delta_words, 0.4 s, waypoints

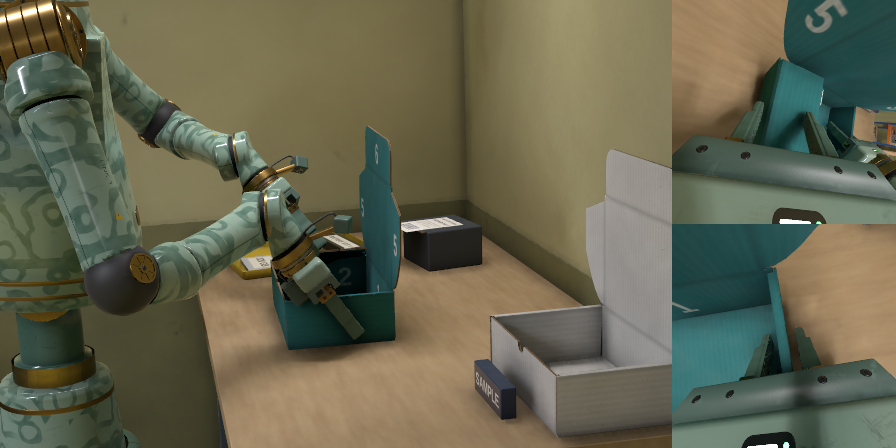R 0 500 1586, 57 82 2, 17 -9 -98, 32. L -54 433 1823, 63 72 -30, 15 -48 -86, 56. Base. Camera 1377, -1 21 98, 100 5 0

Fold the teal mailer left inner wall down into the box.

R right 1 down 6 tipright 1 L right 2 down 9 near 9 tipnear 3 close 1 B500500500
